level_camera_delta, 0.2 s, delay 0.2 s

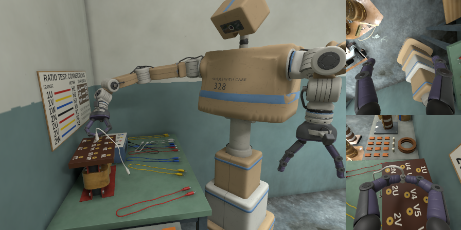R -344 277 787, 7 65 -76, -100 1 -8, 7, tips 0 -13 130, 0 11 131. L 391 295 497, 0 100 0, -96 0 28, 126, tips 0 75 146, 0 -74 147. Base. Camera 531, -1 23 97, 100 3 0

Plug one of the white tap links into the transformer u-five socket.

R497523467500501501493t500508495i500486491 L500500500 B500500500
